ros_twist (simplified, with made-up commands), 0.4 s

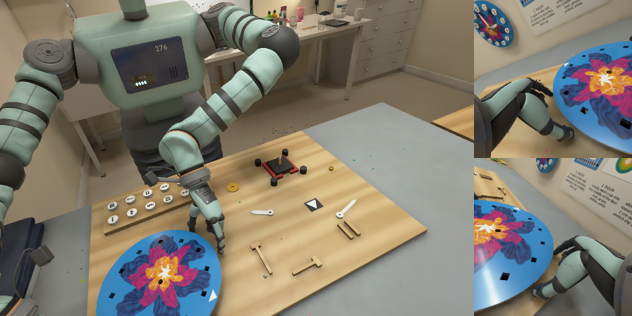R 661 -232 33, -16 30 -94, 89 46 0, 48, tips 13 -2 104, 13 80 104, 5 37 62. L 555 -29 33, 16 -30 -94, -88 -48 0, 48, tips 13 2 104, 13 -81 105, 5 -37 62. Base. Camera 876 -46 480, -74 25 -62, 40 91 -10

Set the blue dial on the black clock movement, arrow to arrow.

right_twist: {linear: {x: -0.010, y: 0.018, z: 0.009}, angular: {x: 0.00, y: 0.00, z: 0.00}}
right_gripper: {position: 0.048}
right_thumb: {thumb_x: 0.000, thumb_y: 0.000, thumb_z: 0.000}
right_index: {index_x: 0.000, index_y: 0.000, index_z: 0.000}
right_middle: {middle_x: 0.000, middle_y: 0.000, middle_z: 0.000}
left_twist: {linear: {x: 0.011, y: -0.018, z: 0.010}, angular: {x: 0.00, y: 0.00, z: 0.00}}
left_gripper: {position: 0.048}
left_thumb: {thumb_x: 0.000, thumb_y: 0.000, thumb_z: 0.000}
left_index: {index_x: 0.000, index_y: 0.000, index_z: 0.000}
left_middle: {middle_x: 0.000, middle_y: 0.000, middle_z: 0.000}
cmd_vel: {linear: {x: 0.000, y: 0.000}, angular: {z: 0.000}}
